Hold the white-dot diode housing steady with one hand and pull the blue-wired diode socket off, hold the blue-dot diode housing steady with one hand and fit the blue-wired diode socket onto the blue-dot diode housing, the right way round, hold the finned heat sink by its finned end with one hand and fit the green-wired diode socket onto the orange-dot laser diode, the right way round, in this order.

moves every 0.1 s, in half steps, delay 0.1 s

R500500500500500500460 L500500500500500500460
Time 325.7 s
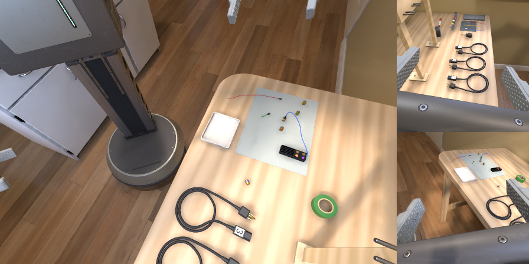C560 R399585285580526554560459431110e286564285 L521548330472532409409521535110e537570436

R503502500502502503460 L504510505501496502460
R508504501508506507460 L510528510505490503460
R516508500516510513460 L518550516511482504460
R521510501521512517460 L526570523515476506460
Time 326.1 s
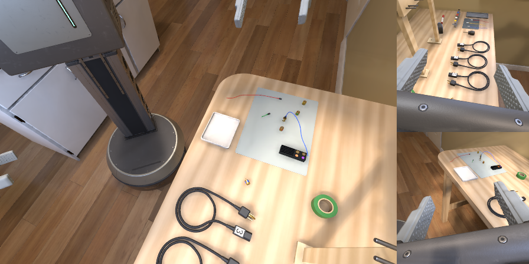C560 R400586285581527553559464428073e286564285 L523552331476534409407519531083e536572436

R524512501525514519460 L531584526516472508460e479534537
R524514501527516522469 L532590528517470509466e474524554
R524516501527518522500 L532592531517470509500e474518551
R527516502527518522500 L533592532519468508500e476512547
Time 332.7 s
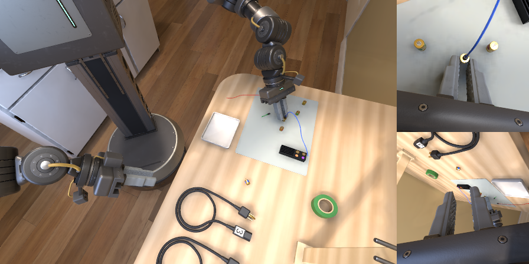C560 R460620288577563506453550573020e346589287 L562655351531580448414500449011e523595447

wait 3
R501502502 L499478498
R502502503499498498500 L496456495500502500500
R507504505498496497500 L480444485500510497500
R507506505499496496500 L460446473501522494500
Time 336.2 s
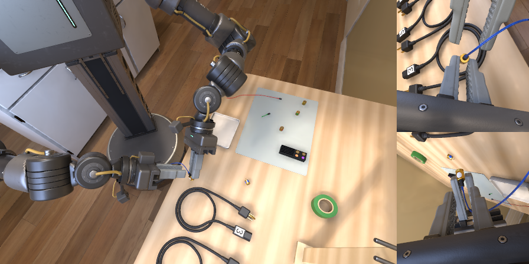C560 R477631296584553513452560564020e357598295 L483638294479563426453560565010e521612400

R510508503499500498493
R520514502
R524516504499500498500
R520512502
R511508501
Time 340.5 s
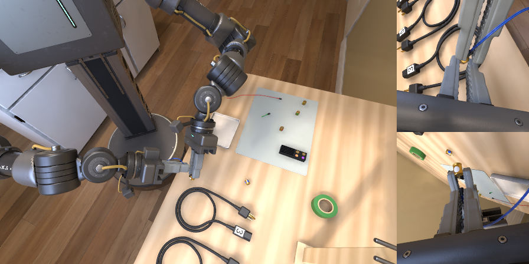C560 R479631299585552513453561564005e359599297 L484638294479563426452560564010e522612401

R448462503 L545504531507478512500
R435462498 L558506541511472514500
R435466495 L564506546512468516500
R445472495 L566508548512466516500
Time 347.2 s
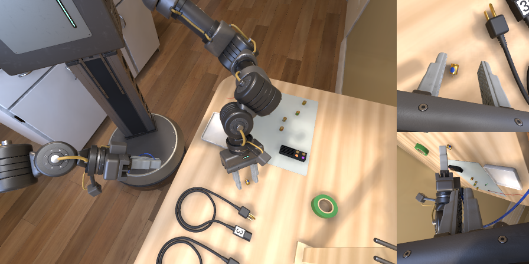C560 R463621298585552513453561564005e343597290 L522650291517587453407499464042e521608383

L498512501525498509500e519438450
L500518503518498506500e506464465
L497522500e499486483
L497524500e500496497
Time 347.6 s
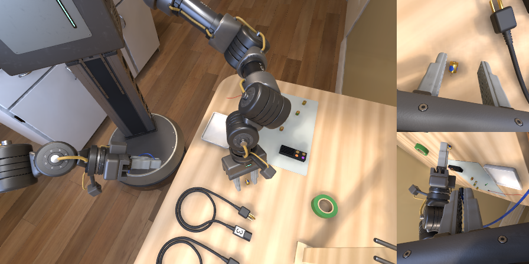C560 R463620298585552513453561564005e343597290 L522654291512594467407500464042e524596372

L500516500
L500504500500500500500
hold
hold
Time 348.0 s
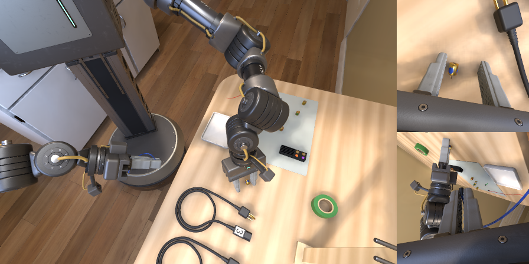C560 R463620298585552513453561564005e343597290 L521656291512594468407500464042e524596372

hold
L500500500500500500460
L500500500500500500460
L500500500500500500460
L498500501500500500466
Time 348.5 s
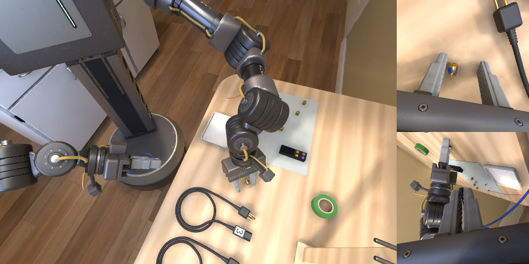C560 R463621298585552513453561564005e343597290 L521656291512594468407500464034e524596372

hold
hold
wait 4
L500500500500500500510
L500500500500500500507
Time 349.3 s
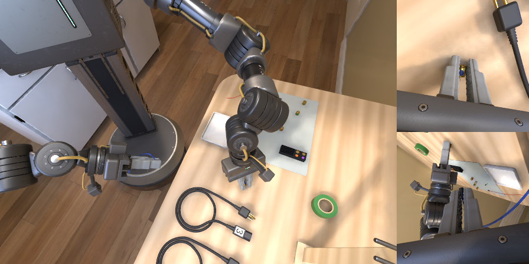C560 R463621298585552513453561564005e343597290 L521656291512594468407500464010e524596372

hold
hold
L500494500
L500486500
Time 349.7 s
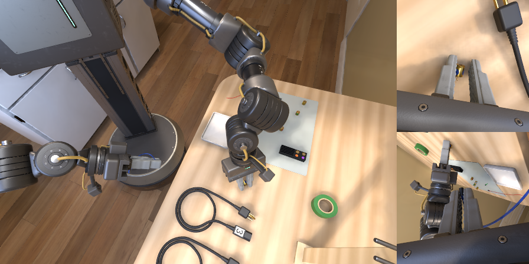C560 R463621298585552513453561564005e343597290 L521656291512594468407500464017e524596372

L503480500e509480498
L507482502e513476500
L508488504e511480501
Le504492499
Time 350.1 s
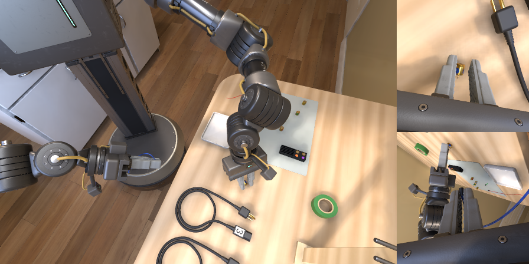C560 R463620298585552513453561564005e343597290 L522653291512594468407500464017e526593372

hold
hold
L498500501500498500482
hold
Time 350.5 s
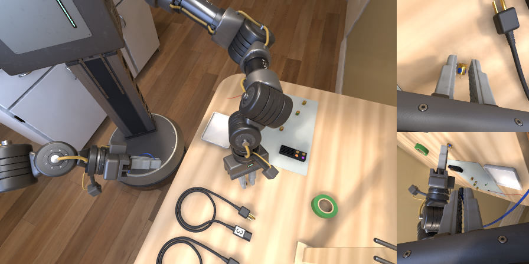C560 R463621298585552513453561564005e343597290 L523653291512594468407500463017e527592372

hold
hold
L500502500
L500504500
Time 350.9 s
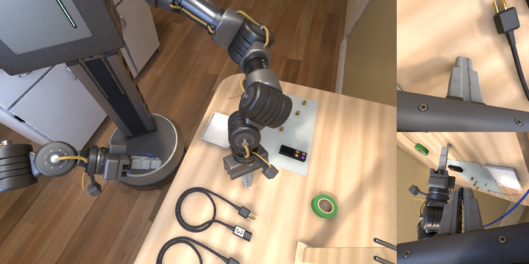C560 R463620298585552513453561564005e343597290 L523653292512594468407500463000e527592372

L500506500e503492500
L500506500e506488501
Le506490501
hold
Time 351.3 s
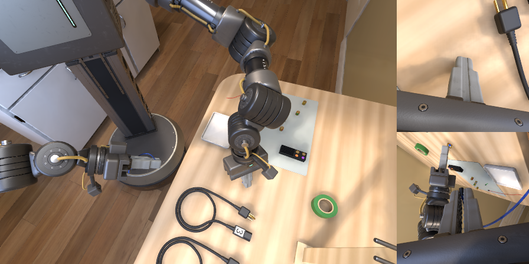C560 R463620298585552513453561564005e343597290 L522654291513594468407500463000e527591372

L497502500
L493502498
L489502496e499492493
L488502497e501488492
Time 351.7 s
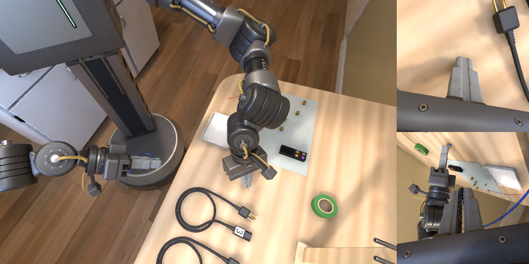C560 R463620298585552513453561564005e343597290 L522654291512594468407499463000e527590372

L488502497e501488492
L486504496e501490492
L486502496e500490490
L489502496e498494491
